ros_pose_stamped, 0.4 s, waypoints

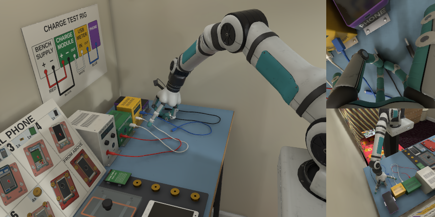R 644 -463 6, 34 5 -94, -93 -13 -34, 6, tips 0 -4 129, 113 -36 129, 10 12 133, -8 10 133, -113 -36 129. Base. Camera 272 520 647, 30 -81 -50, -94 -33 -4
pose: {position: {x: 0.6440, y: -0.4627, z: 0.0060}, orientation: {x: -0.741, y: 0.648, z: -0.115, w: 0.132}}
gripper: {position: 0.0058}
thumb: {thumb_x: 0.0000, thumb_y: -0.0039, thumb_z: 0.1293}
index: {index_x: 0.1130, index_y: -0.0364, index_z: 0.1289}
middle: {middle_x: 0.0100, middle_y: 0.0123, middle_z: 0.1333}
ring: {ring_x: -0.0082, ring_y: 0.0100, ring_z: 0.1335}
little: {little_x: -0.1132, little_y: -0.0363, little_z: 0.1286}
base: {forward: 0.0000, left: 0.0000, turn_left: 0.000}

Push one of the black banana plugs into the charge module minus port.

pose: {position: {x: 0.6437, y: -0.4620, z: 0.0016}, orientation: {x: -0.741, y: 0.648, z: -0.113, w: 0.134}}
gripper: {position: 0.0000}
thumb: {thumb_x: 0.0000, thumb_y: 0.0003, thumb_z: 0.1259}
index: {index_x: 0.1070, index_y: -0.0344, index_z: 0.1339}
middle: {middle_x: 0.0030, middle_y: 0.0043, middle_z: 0.1262}
ring: {ring_x: -0.0012, ring_y: 0.0019, ring_z: 0.1257}
little: {little_x: -0.1063, little_y: -0.0347, little_z: 0.1345}
base: {forward: 0.0002, left: 0.0000, turn_left: 0.000}
